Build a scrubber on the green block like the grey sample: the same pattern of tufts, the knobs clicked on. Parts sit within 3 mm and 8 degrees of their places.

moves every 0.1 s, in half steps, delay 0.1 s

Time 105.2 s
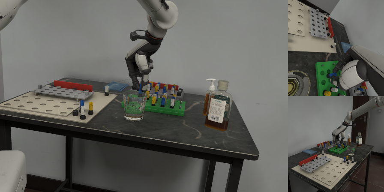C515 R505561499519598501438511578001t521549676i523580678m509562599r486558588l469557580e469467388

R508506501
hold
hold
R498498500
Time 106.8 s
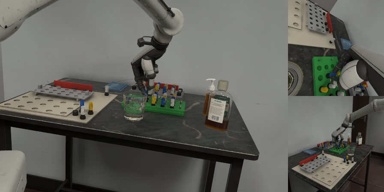C515 R508565502519598502439511578001t521549676i523580678m509562599r486558588l469557580e470472391

R498500486519500495500
R496502485523500495500
R498502486521502497500
R497500490
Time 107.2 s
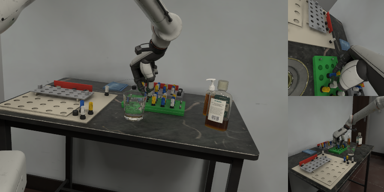C515 R507566501523596516439501579001t521549676i523580678m509562599r486558588l469557580e469462385

hold
hold
hold
R500498498t501502500i500498500m500500499
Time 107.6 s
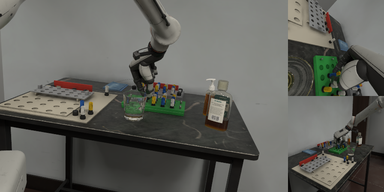C515 R507566500523596518439500579001t521549676i523580678m509562599r486558588l469557580e468461384

Rt500501500i500499500m500500499
Rt500499500i500501500m500500501
R498496498t500498500i500502500m500500501
R498494498t500498500i500502500
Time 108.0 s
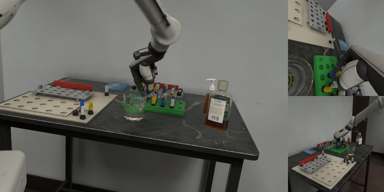C515 R508566500523596518439500579003t521548677i523581679m509562600r486558588l469557580e469461384

R498490498t500497500i500503500
R494478497t500493500i499510500m500500502r500500502l500499502
R486466498t500489500i498514500m500500503r500500503l500500502
R462466501t500492500m500500503l501499503
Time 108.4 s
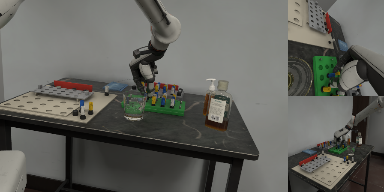C515 R507564500523596518439500579008t521544677i522585679m509562600r486558588l469557580e468460383

R435474505t500496500m499500503r500500503l501500502
R417486519l501500502
R411494532500500498500i500500499r500499502l500500502
R413500547m500500501
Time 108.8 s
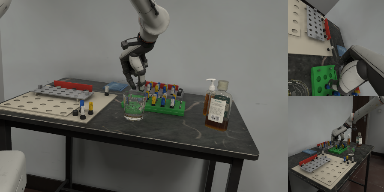C515 R495559502523596518439499579022t521536677i521596679m509562604r486558592l470556583e462456382

R418498555r500499501
R423498558500498498500
R426498556
R435504550
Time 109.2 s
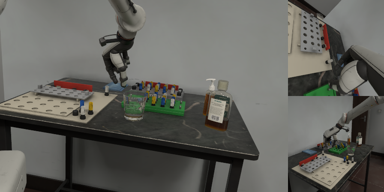C515 R476560515524595517439501579021t521536677i521596678m509562605r486557594l469556585e453460390

R448510537i500501500
R469514522502500500500m499500500
R484514510
R495508503
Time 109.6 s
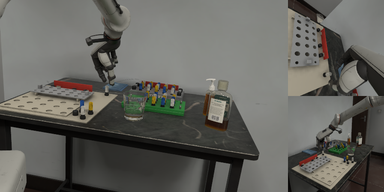C515 R466562523525595517439502579022t521536677i522596678m509562606r486557594l469556585e450464394

hold
R500498498i501500500
hold
hold
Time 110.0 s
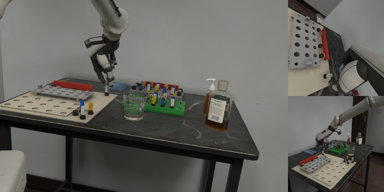C515 R465563523524595518439501579022t521536677i522596678m508562606r486557594l469556585e450465394

hold
R500504498t500506500i499497500
R500512498
R500518498t500506500
R500516498t500505500i500496500
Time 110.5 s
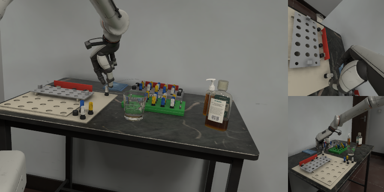C515 R466565523524595518439501579016t521541677i523594678m508562605r486557594l469556585e450465395

R500512498t500504500
R500508498t500505500i500496500m499500500
Rt500505500i500496500
R500500498t500505500i501496500
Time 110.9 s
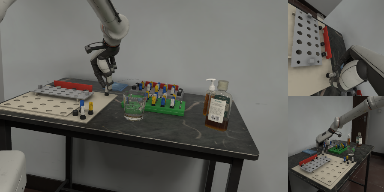C515 R466568523524595518439501579009t521546677i523591678m508562605r486557594l469556585e451466395

Rt500505500i501495500
Rt500505500i501495500
Rt500505500i501495500
Rt500500499i500498500
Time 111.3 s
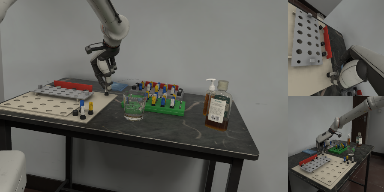C515 R466568523524595518439501579000t521552677i524586678m507562605r486557594l469556585e451467395

R498496498t501503499i500497499m500500499r500500499l501500499
R501482496m501500496r500501497l501500497
R503464494t500505499i499497499r500500496l501500496
R521452483496500501500m501500496r500500496
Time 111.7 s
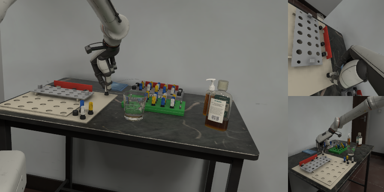C515 R466566523524595518439501579000t522553677i524584678m508562603r486557592l470556583e450465394

R543452466492500503500m500500497r500501497l500501497
R566470448492500503500m501500497
R579486436490500503500
R586498431490500503500
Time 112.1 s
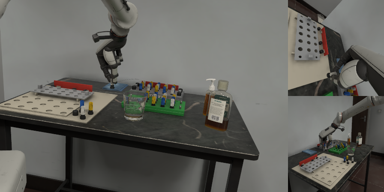C515 R474558517523596514439503579000t521553677i523585678m508562599r486558588l470557579e454461391

R586498431490500503500
R582498433487500504500
R584498433488500502500
R575500442490500503500
